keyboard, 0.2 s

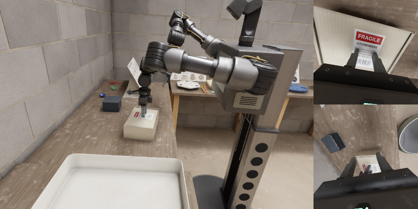R 30 347 1125, -31 95 4, 94 31 -12, 60. L -50 489 961, 0 100 0, 13 0 99, 40. Base. Camera 581, 2 41 91, 100 -5 0

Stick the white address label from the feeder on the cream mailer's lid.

L> d4 r9 s1
